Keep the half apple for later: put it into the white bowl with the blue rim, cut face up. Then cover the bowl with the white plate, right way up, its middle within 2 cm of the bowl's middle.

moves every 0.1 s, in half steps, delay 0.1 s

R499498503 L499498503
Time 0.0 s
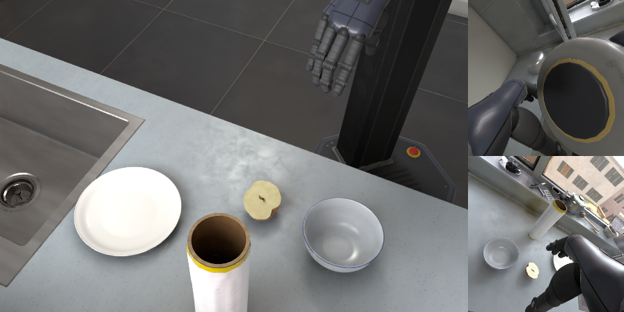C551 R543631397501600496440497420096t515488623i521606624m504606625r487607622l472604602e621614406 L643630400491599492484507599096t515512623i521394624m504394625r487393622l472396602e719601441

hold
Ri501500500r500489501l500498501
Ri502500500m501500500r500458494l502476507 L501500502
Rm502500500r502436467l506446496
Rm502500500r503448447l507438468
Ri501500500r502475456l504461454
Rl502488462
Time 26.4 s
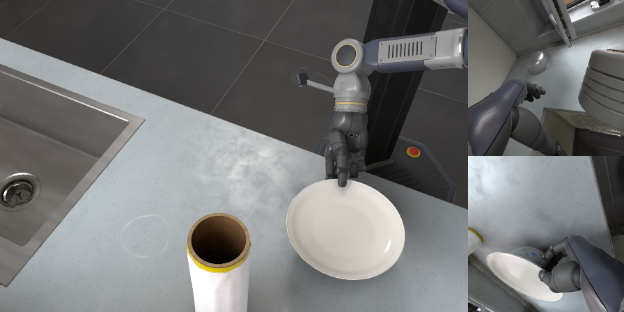C551 R547688384495501400494600501003t516543623i523561624m506561624r490543556l478541551e612626401 L643630400491599492484507599096t515512623i521394624m504394625r487393622l472396602e719601441

R501500506t500498499i500504500m500505500
R500500507t500487500i500509501m500508501r500499502l500499501
Rt500475501i500518502m500516501r500498504l501497503
R500498507t500473501i500516501r500499503l501498505
R501498518t499483500i500509500m500507500r500499507
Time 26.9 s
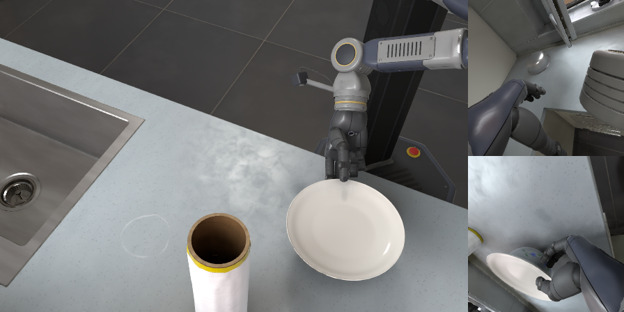C551 R547688385496500400494600501033t516527624i523576626m506574625r490541559l478539553e612627401 L643630400491599492484507599096t515512623i521394624m504394625r487393622l472396602e719601441

R502498531t499494500i501500500
R503494545i500497500r500499505l500501503
R503488552r500500502l500500504
R501468548l500500502
R501452541r500500501l500500501
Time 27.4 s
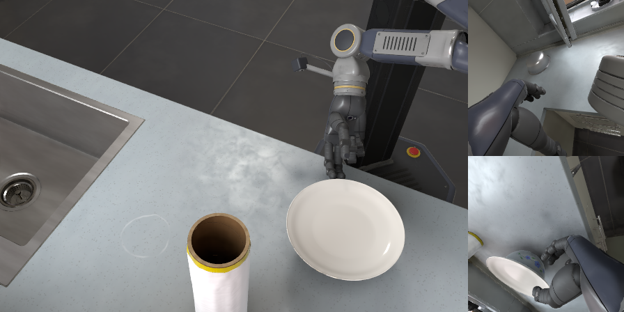C551 R548685396495501400494600501047t515516624i523578625m506578625r490541566l478539559e608633400 L643630400491599492484507599096t515512623i521394624m504394625r487393622l472396602e719601441

R502452531l501500501
R501464521
R499480510
hold
R501498502
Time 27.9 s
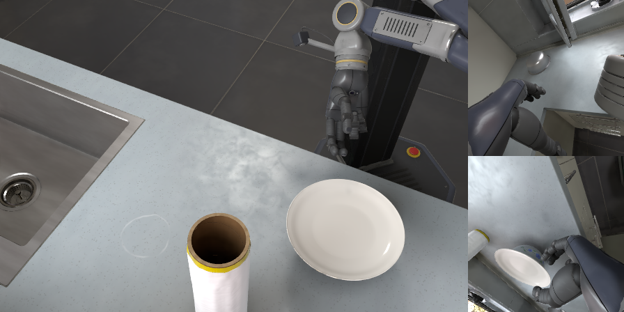C551 R548677401495501400494600501047t515516624i523578625m506578625r490540566l479539560e606634399 L643630400491599492484507599096t515512623i521394624m504394625r487393622l472396602e719601441

hold
hold
hold
hold
hold
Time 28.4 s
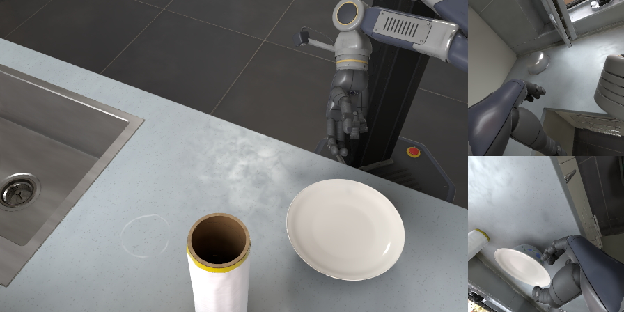C551 R548677401495500400494600501047t515516624i523578625m506578625r490540566l479539560e606634399 L643630400491599492484507599096t515512623i521394624m504394625r487393622l472396602e719601441

hold
hold
hold
hold
hold
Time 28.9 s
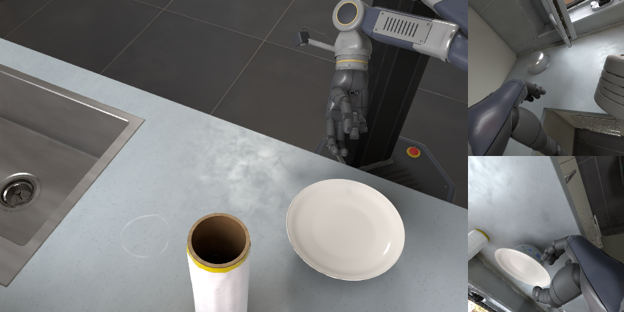C551 R548677401495500400494600501047t515516624i523578625m506578625r490540566l479539560e606634399 L643630400491599492484507599096t515512623i521394624m504394625r487393622l472396602e719601441

done
